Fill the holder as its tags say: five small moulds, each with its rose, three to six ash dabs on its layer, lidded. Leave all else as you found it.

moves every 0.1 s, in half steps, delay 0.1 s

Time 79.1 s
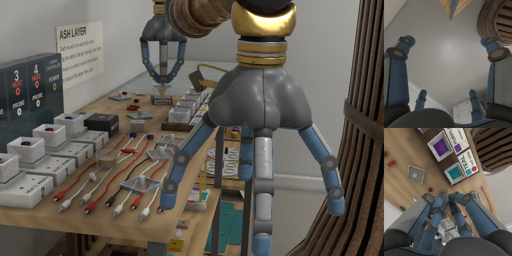C517 R481564594500600500506500400000t500491678i512500679m500509678r488500679e515467691 L522569393500600500503500600195t500610679i610500679m500390679r390500679e502510494

R469504401e441524414
R469504401e446524411
R471506400e450518411
R472506402e456516410
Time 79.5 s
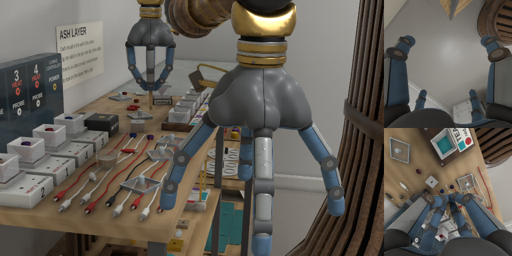C517 R474566571501600500506500400000t500491678i512500679m500509678r488500679e502472672 L521569393500600500503500600195t500610679i610500679m500390679r390500679e502510494

R472506402e460512406
R470506403e466512405
R470506403e472514404
R470506405e476510402
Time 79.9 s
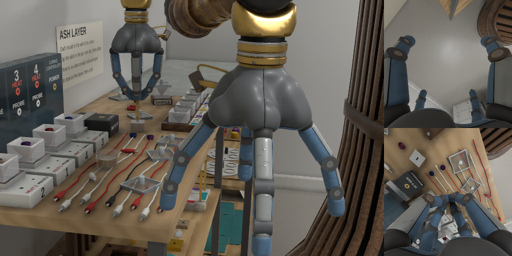C517 R466567549501600501506501400000t500491678i512500679m500509678r488500679e492474650 L521569392500600500503500600195t500610679i610500679m500390679r390500679e502510494

R470508405e480506402
R470510405e485506399
R470510405e491506398
R475510416e496504408
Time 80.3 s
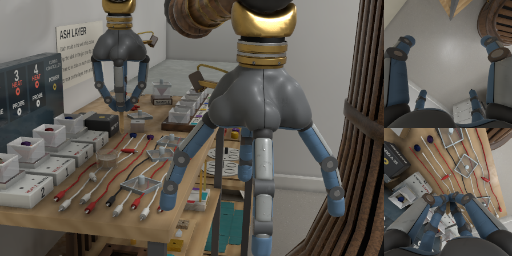C517 R459570527501600501506501400000t500491678i512500679m500509678r488500679e487476627 L521569392500600500503500600195t500610679i610500679m500390679r390500679e502510494

R478508430e500504422
R483508452e502504443
R489506471
R495502488
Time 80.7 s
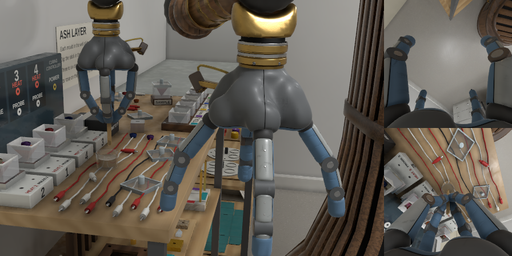C517 R455572512501600501506501400000t500491678i512500679m500509678r488500679e487477609 L522569392500600500503500600195t500610679i610500679m500390679r390500679e502511494

hold
hold
hold
hold
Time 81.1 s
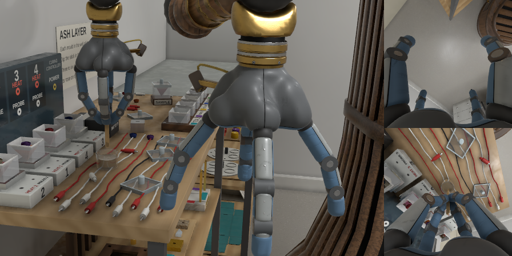C517 R454573511500600500506500400000t500491678i512500679m500509678r488500679e487477607 L522569392500600500503500600195t500610679i610500679m500390679r390500679e502511494

hold
R502498504
hold
hold
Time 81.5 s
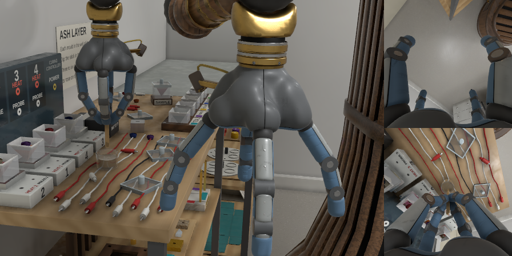C517 R454573511500600500506500400000t500491678i512500679m500509678r488500679e487477608 L522569392500600500503500600195t500610679i610500679m500390679r390500679e502511494

hold
R502508504
R500520504
R502530502
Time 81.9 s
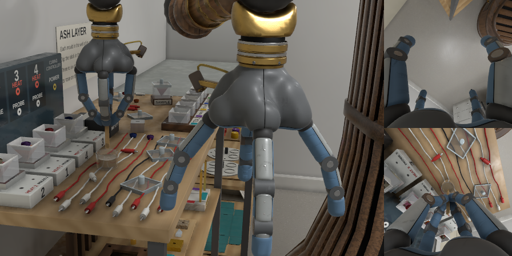C517 R454574512500600500506500400000t500491678i512500679m500509678r488500679e487477608 L522569392500600500503500600195t500610679i610500679m500390679r390500679e502510494

R502534502
R502530504
R502518502
R502508502
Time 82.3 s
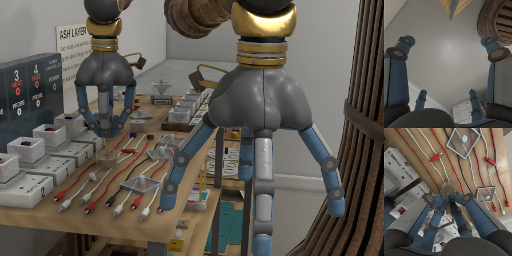C517 R454581512500600500506500400000t500491678i512500679m500509678r488500679e489481606 L521569392500600500503500600195t500610679i610500679m500390679r390500679e502511494

R502500504
R502482504
R502464504e492480505
R506454515e490474517
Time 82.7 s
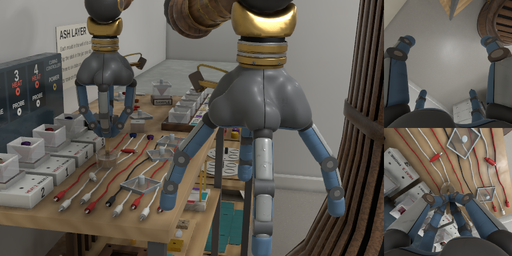C517 R454580512500600500506500400000t500491678i512500679m500509678r488500679e489482607 L521569392500600500503500600195t500610679i610500679m500390679r390500679e502511494

R511452531e490476535
R522462556
R529470579
R532476595e504492594
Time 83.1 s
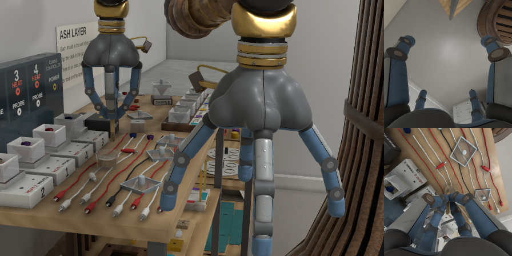C517 R457571521499600500506500400000t500491678i512500679m500509678r488500679e487477616 L522569392500600500503500600195t500610679i610500679m500390679r390500679e502510494

R533482599e510492597
R535486599e516496595
R535490599e520494594
R535490599
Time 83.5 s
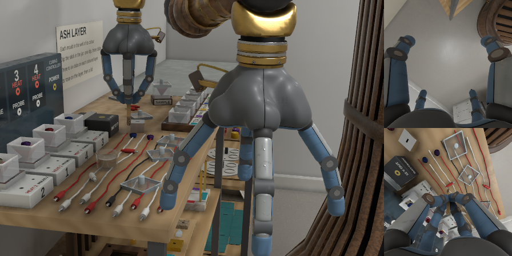C517 R464567542499600499506499400000t500491678i512500679m500509678r488500679e489475639 L522569393500600500503500600195t500610679i610500679m500390679r390500679e502510494

R535490599
R535492601e536492591
R535494601e540490588
R533496601e543488586
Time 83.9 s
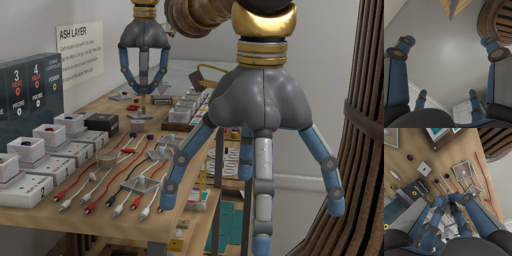C517 R472565564499600499506499400000t500491678i512500679m500509678r488500679e496473661 L521569392500600500503500600195t500610679i610500679m500390679r390500679e502510493

R533498599e547484585
R535496599e551482583
R535496599e557482580
R535498599e560482576
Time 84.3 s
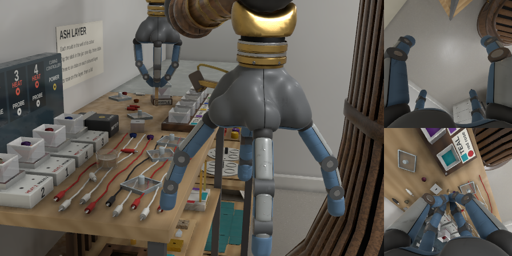C517 R479564586499600499506499400000t500491678i512500679m500509678r488500679e508470681 L522569393500600500503500600195t500610679i610500679m500390679r390500679e502510493

R535498599e564478574
R534500597e568476571
R534500597
R532502597
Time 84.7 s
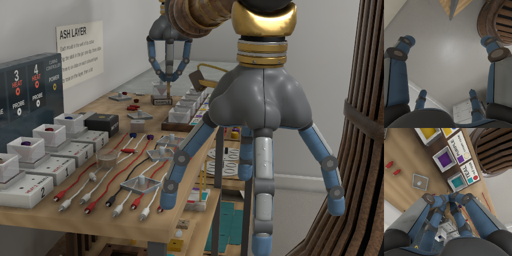C517 R487564611499600499506500400000t500491678i512500679m500509678r488500679e528464703 L522569393500600500503500600195t500610679i610500679m500390679r390500679e502510493

R534504597
R535504599
R534506597e579468548
R534508595e575464540
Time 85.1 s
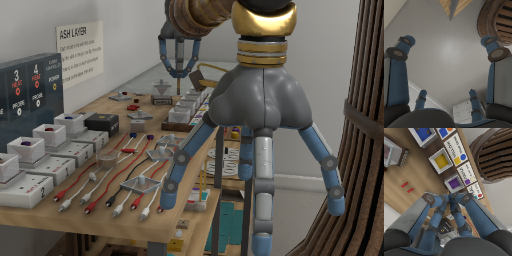C517 R494565630500600500506500400000t500491678i512500679m500509678r488500679e543460713 L522569393500600500503500600195t500610679i610500679m500390679r390500679e502510493

R532512589e574474534
R526518576
R520522556
R511524531
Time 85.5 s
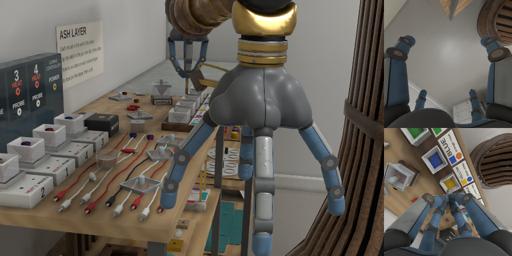C517 R500569648500600499506499400000t500491678i512500679m500509678r488500679e560454721 L522569393500600500503500600195t500610679i610500679m500390679r390500679e502510493

R503526510
R502526500
R504518496
R506498497
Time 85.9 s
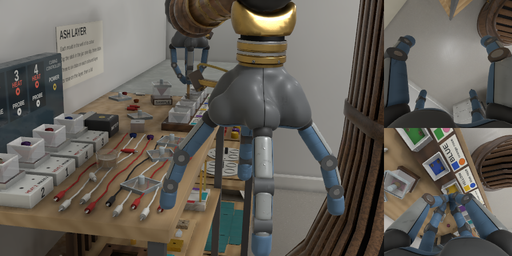C517 R501575651500600500506500400000t500491678i511500679m500509678r488500679e563457721 L521569393500600500503500600195t500610679i610500679m500390679r390500679e502510494

R512484499
R524486495
R531498493
R522512496
